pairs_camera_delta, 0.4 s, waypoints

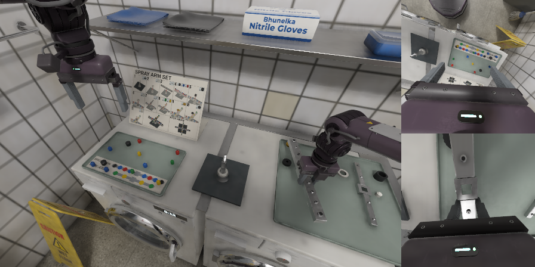R 400 181 688, 0 73 69, 99 7 -8, 34. L -255 -74 470, 0 73 69, -99 -8 8, 110. Base. Camera 679, 0 -73 -69

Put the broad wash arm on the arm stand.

R: position x=-90 y=-58 z=-31 rotation rx=+0.3 ry=-18.0 rz=-16.9 grip=-34 | L: position x=+0 y=+0 z=+0 rotation rx=+0.1 ry=+0.0 rz=+0.0 | base forward=+0 left=+0 turn_left=+0.0
